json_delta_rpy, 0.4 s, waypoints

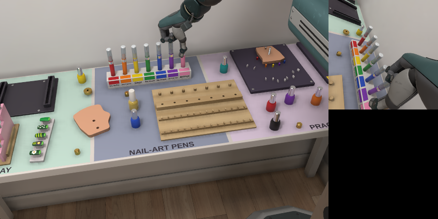R 456 358 113, 0 0 -100, 76 65 0, 13, tips 13 13 125, 21 41 64, 6 42 66. Base. Camera -391 500 674, 72 -9 -68, -17 -98 -5

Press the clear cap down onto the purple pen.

{"arm": {"position": {"x": -2.3, "y": -4.6, "z": -12.6}, "rotation": {"roll": -0.1, "pitch": 0.0, "yaw": -0.2}, "thumb": {"thumb_x": -0.1, "thumb_y": -0.1, "thumb_z": 0.0}, "index": {"index_x": 0.2, "index_y": -0.2, "index_z": -0.4}, "middle": {"middle_x": 0.0, "middle_y": 0.1, "middle_z": 0.8}}}
